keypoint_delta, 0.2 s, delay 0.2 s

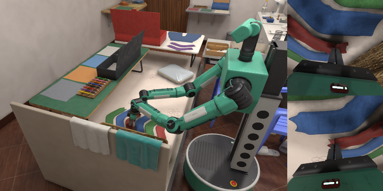R -41 1106 1337, -21 96 17, -65 -1 -76, 3. L -104 1106 1200, -26 96 1, -1 0 -100, 3. Base. Camera 1150, 0 57 82, 100 0 0

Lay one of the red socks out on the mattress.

R507457497503501503497501497 L508457498500499494500499503 B500500500
